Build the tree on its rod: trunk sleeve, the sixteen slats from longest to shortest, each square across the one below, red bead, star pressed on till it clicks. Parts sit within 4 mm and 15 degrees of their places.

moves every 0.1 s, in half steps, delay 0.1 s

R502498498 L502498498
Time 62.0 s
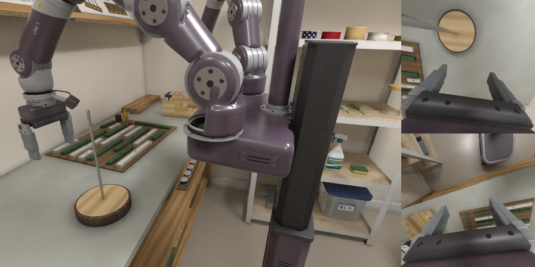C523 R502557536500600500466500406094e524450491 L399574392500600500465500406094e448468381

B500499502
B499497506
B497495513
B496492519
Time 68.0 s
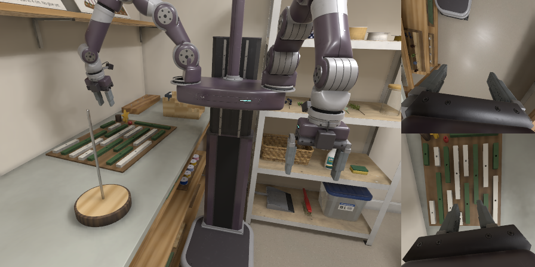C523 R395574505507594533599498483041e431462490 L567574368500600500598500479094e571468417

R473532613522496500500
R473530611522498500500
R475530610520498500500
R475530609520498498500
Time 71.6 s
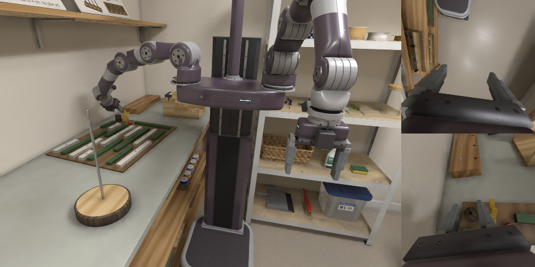C523 R371613599508564576599500490041e413531532 L567573368500600500598500479094e571468417

R502534500
R502520500
hold
hold
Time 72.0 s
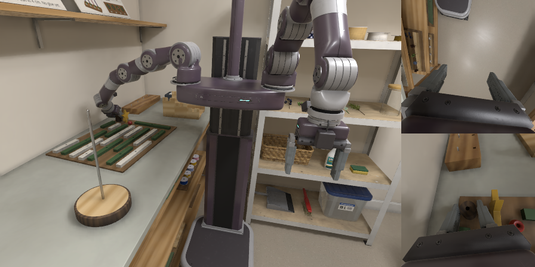C523 R371622599508564576599499490041e415541531 L567573368500600500598500479094e571468417

hold
R502498500500500500460
hold
hold
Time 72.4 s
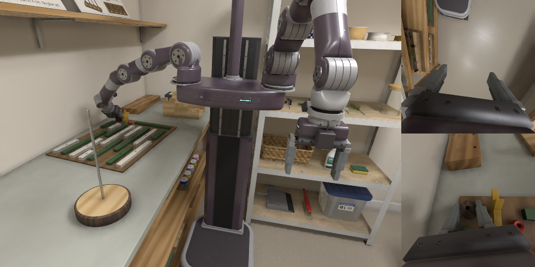C523 R371622599508564576599500490034e415542531 L567573368500600500598500479094e571468417

hold
R502494500
R502476502
R502452500
R501422488500498500500
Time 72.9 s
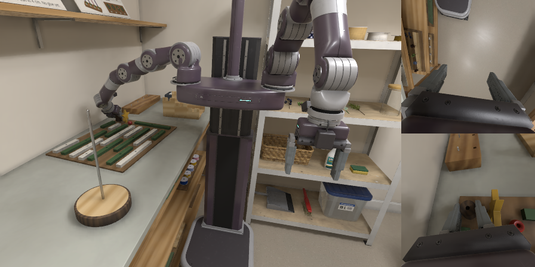C523 R371620599508564576600500490034e415540531 L567573368500600500598500479094e571468417

R499406468500494500500
R495410440500486500500
R493430416500480498500
R489448399500476498500
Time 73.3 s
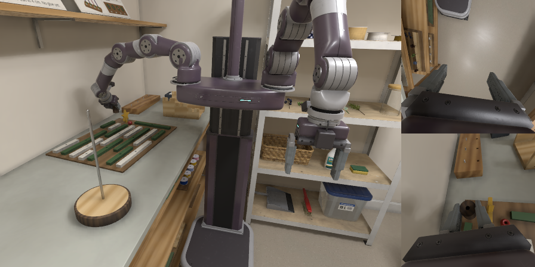C523 R370604592502564577600501496034e412516529 L567573368500600499598500479094e571468417

R487460391500474498500
R486464387498472500500
R486466387498470500500
R486466387500470498500
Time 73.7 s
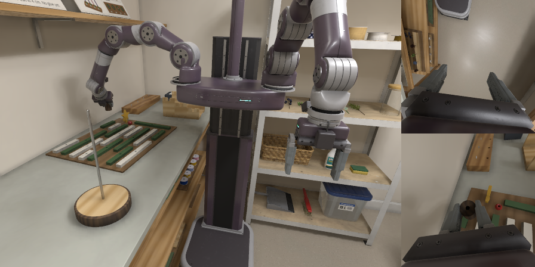C523 R367595570488564576599500515034e412500517 L567574368500600500598500479094e571468417

R486466389500472498500
R486466389500472500500e507454435 Le500500502
R486464387498470500500
R486464387500470500500
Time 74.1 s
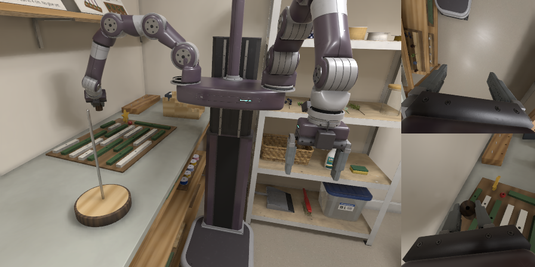C523 R364588547472564572593500536034e414490503 L567574368500600500598500479094e571468417

R484464387500470500500
R486466387500472500500
R486466387498472500500
R486464387498470500500
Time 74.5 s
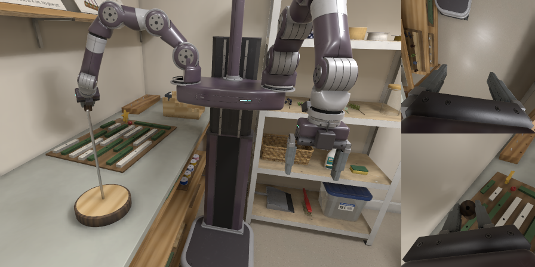C523 R361581523458564565584500555034e418482490 L567574368500600500598500479094e571468418

R488464387500468498500
R496462386500468500500
R506462387500468500500
R519460388500468500500
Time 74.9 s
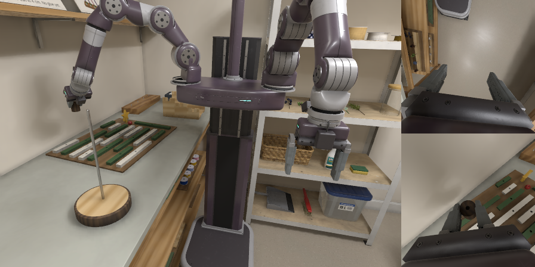C523 R359573499445564554570500572034e424476479 L567574368500600500598500479094e571468418

R531458391500468500500
R543458394498468500500
R554458401498468498500
R564458406500468498500
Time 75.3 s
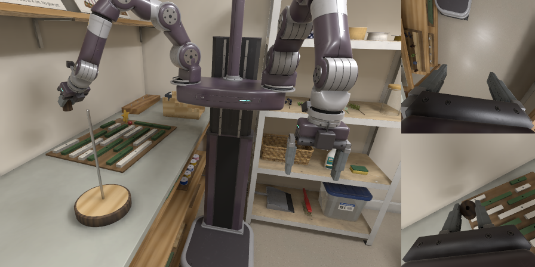C523 R365565477434564540552500586034e434469471 L567574368500600500598500479094e571468418

R571458414500470500500
R575460417500470500500
R577460419500470500500
R577460419500470498500
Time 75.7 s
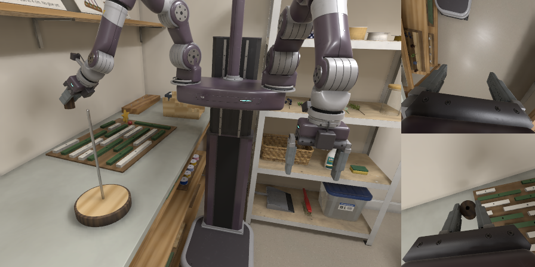C523 R379557458427564524531500595034e448460467 L567574368500600500598500479094e571468418

R577460419500470498500
R579460417500470500500
R579460417500470500500
R579460415500470498500
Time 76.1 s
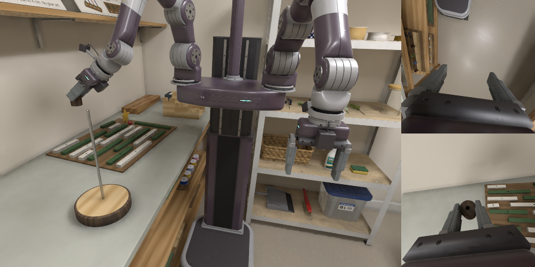C523 R395549441423564509511499599034e462454467 L567574368500600500598500479094e571468418

R577460417500470498500
R577460415498470498500
R577462413500470498500
R575464409500468500500
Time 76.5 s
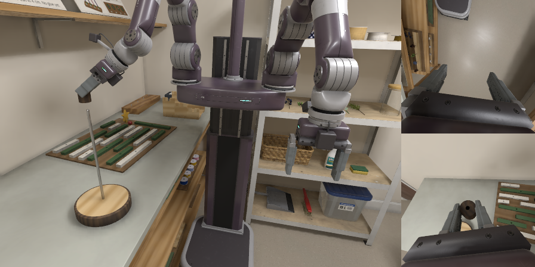C523 R411541424423564492490499599034e472449468 L567574368500600500598500479094e571468418

R570470406500468500500
R556480401498470498500
R544488400498474498500
R531496411498482500500
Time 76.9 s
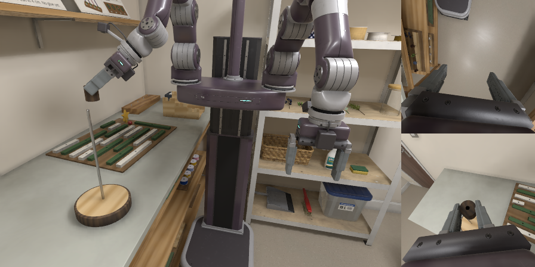C523 R426535404427564476469499595034e478448466 L567574368500600500598500479094e571468418

R523500422500488500500
R517500440498492500500
R512498457498496500500
R510498473
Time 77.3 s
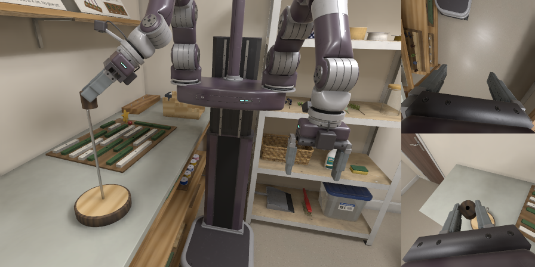C523 R431535388430564470460499592034e479452458 L567574367500600500598500479094e571468418

R507498483
hold
hold
hold
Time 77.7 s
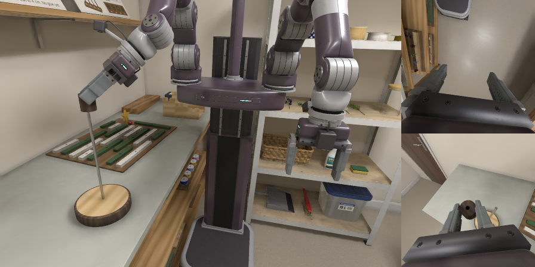C523 R432535383430564469459500591034e479454455 L567574368500600500598500479094e571468418

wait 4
R498498504
hold
hold
hold
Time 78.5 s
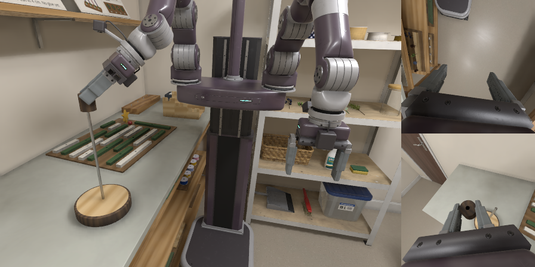C523 R432535384430564469459500591034e479454455 L567574368500600500598500479094e571468418

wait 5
R492500519
R483502536
R474504550
R469506561502500498500
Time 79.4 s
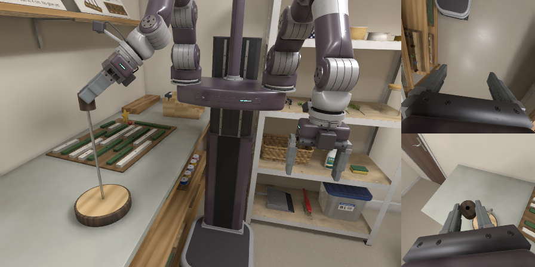C523 R430536388430564469459500591034e478453457 L567574367500600500598500479094e571468418

R469506561
R472508553
R483508534500500500500
R493510517
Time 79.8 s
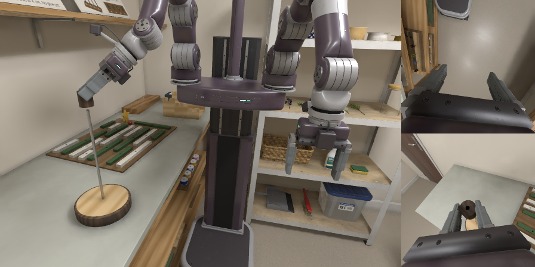C523 R424537399431565469459500591034e476450464 L567574368500600500598500479094e571468418

R499506506
hold
hold
hold
R500502502
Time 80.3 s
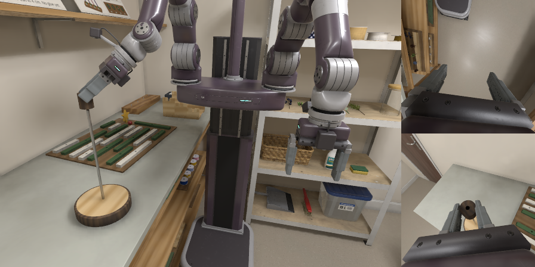C523 R423539400431565469459500591034e475450464 L567574367500600500598500479094e571468418

R502508502
R502512502
R500510502
hold
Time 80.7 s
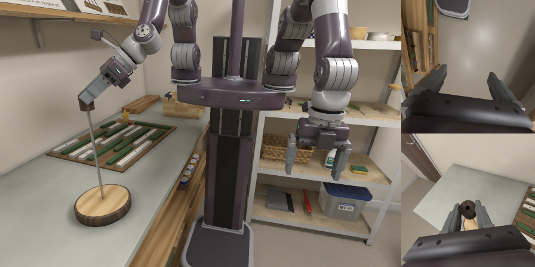C523 R423540400431565469459500591034e475451463 L567574368500600500598500479094e571468418

hold
hold
R502516502
R500540502
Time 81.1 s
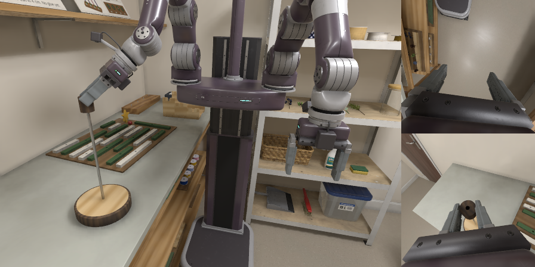C523 R423541400431565469459500591034e475451463 L567574368500600500598500479094e571468418

R500566502
R500584502
R502590500e485556445
R502592500498498500500e485560441
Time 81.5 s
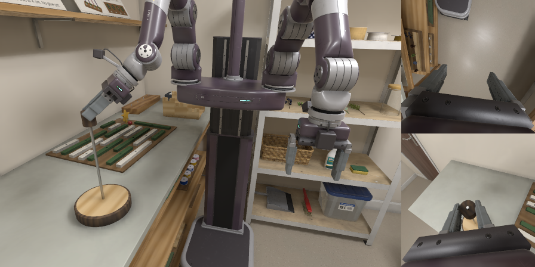C523 R423554400430565469459499591034e473458455 L567574368500600500598500479094e571468418

R500592500
R500594502
R502594502
R502594500
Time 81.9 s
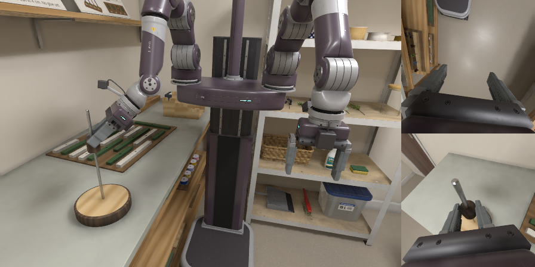C523 R423574400430565469459499591034e470472444 L567574368500600500598500479094e571468418

R500594500
R500592500
R502592500
R502592500
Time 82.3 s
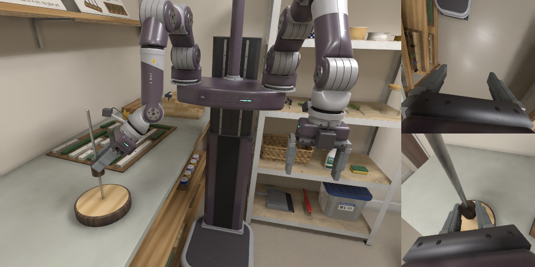C523 R423593400430565469459499591034e468489435 L567574368500600499598500479094e571468418

R500582500
R502568500
R502546502
R502524502500498500516
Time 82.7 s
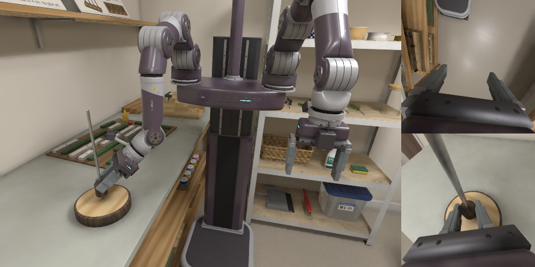C523 R423611400430565469459500591034e467506431 L567574368500600500598500479094e571468418

R500508502
hold
hold
R502494504
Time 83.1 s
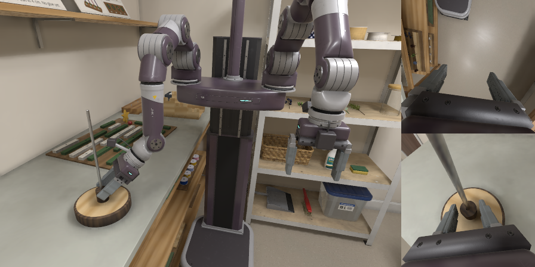C523 R423615400431565468458499591050e467509431 L567574368500600500598500479094e571467418

R508480505
R519462510500502498488
R536460525503512490500
R550468540506522481500
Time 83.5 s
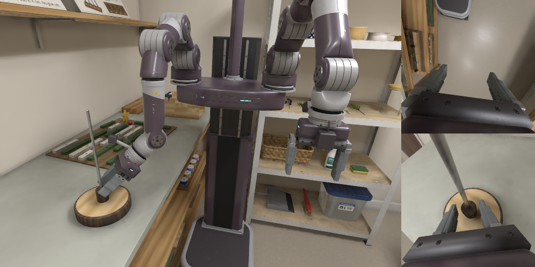C523 R425611401431565468458500591048e468505431 L567574368500600500598500479094e571467418

R558476547508528475500
R556484549510530473500
R550488550508530473500
R542490551506530471500
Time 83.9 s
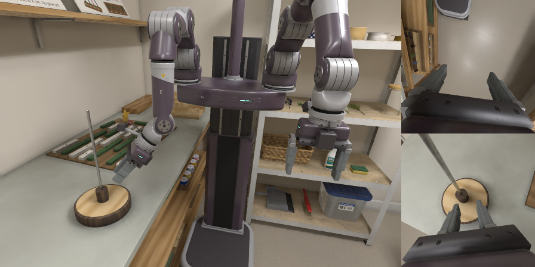C523 R436605410437576483475500597038e474493433 L567574368500600500598500479094e571468418

R530490552506530471500
R519492555504530472500
R507496556502530472500
R497500556499530470500
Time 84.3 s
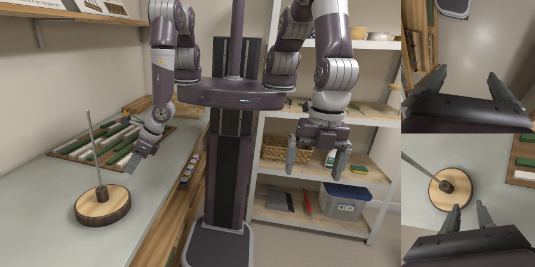C523 R443603420451587498495500600038e474485435 L567574368500600500598500479094e571468418

R483502558499530470500
R473504561498530472500
R465504561496530472500
R459506564494530474500
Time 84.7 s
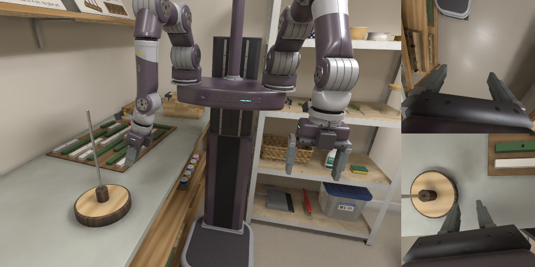C523 R440604431470595505517500599038e462480440 L567574368500600500598500479094e571468418

R455508566492530477500
R454508568492530479500
R450508571492534481500
R446510573495536484500
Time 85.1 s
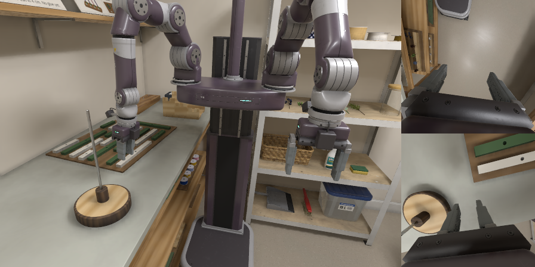C523 R431605444489599504538500593038e444479450 L567574368500600500598500479094e571468418

R444510577495536488500
R443510579495538492500
R443508581498538496500
R445508583500538500500
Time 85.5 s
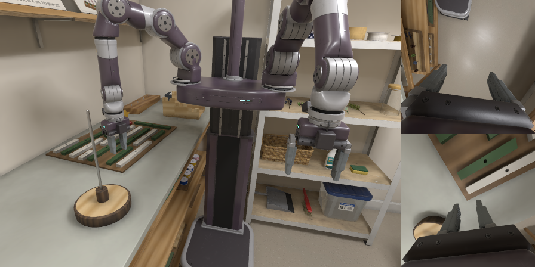C523 R419607459500600501561499579038e427481463 L567574368500600500598500479094e571468418

R455508584500540502500
R465508583500540502500
R475508588502540502500
R484508592502540502500
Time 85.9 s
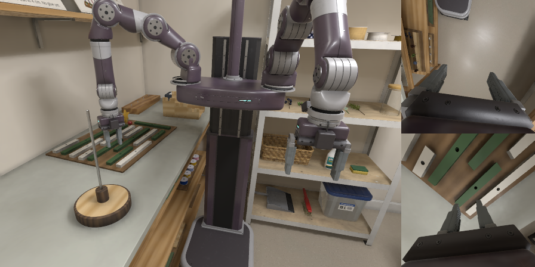C523 R410610476501600500581499559038e417483479 L567574368500600500598500479094e571468418

R496508593502540502500
R506506592502540500500
R514506595502540500500
R520508597502540500500
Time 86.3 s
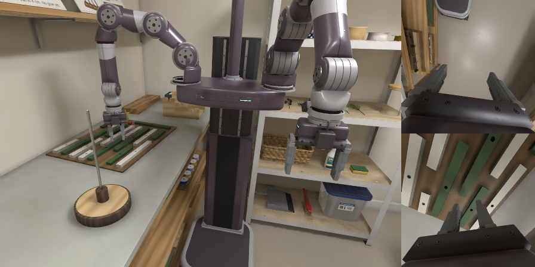C523 R408612494501600500594499533038e415485495 L567574368500600500598500479094e571468418

R524508598502538502500
R527508600502538500500
R529508604502540500500
R531510606502540500500
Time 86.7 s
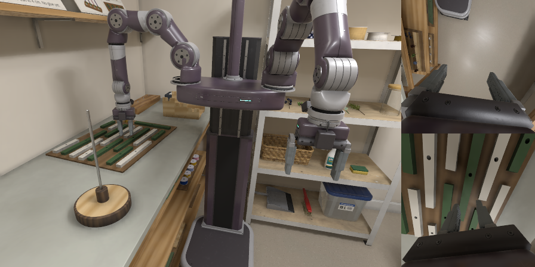C523 R412614514501600499600499505038e419487513 L567574368500600500598500479094e571468418

R529510604502536500500
R529508600502532500500
R526508590504526500500
R521506577504518500500
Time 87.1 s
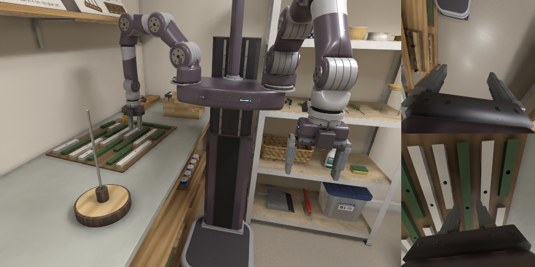C523 R417617535501600499598499479038e424490532 L567574368500600500598500479094e571468418

R515504561502512500500
R512502545502506500500
R507500530
R504500518
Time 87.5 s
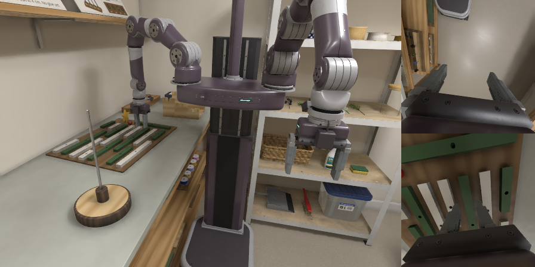C523 R421618548501600499595499469038e427491544 L567573368500600500598500479094e571468418

R503498508
hold
hold
hold
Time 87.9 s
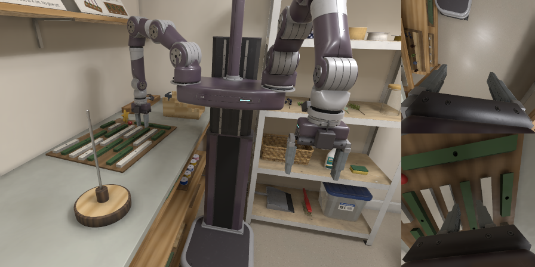C523 R421618550501600500595499469038e427491545 L567573368500600500598500479094e571468418

hold
hold
hold
R502498498
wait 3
R504514498
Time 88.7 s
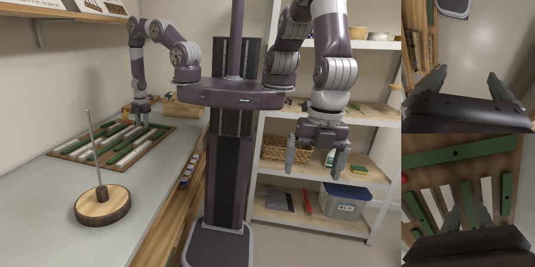C523 R421618550501600500595499469038e427491545 L567573368500600500598500479094e571468418

R504528496
R502538498498500500500
R502540500
R500530500500500500500
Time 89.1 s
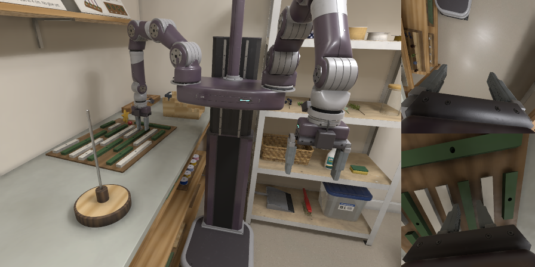C523 R421623549501600499595499469038e427497545 L567574368500600500598500479094e571468418

R500516500
hold
hold
hold
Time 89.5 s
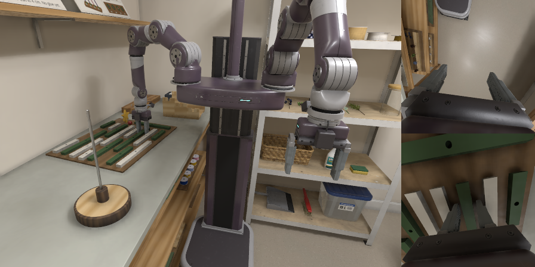C523 R421628549501600499595499469038e427501545 L567573368500600499598500479094e571468418

R502500500500500500462
hold
hold
hold
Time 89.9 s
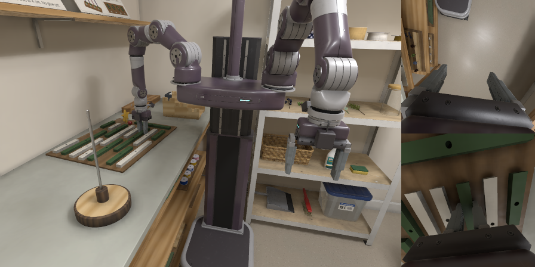C523 R421628549501600499595499469023e427501545 L567573368500600500598500479094e571468418

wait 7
R502498500
hold
hold
R502486500
R502468500
R503444488498500500500
R503424466
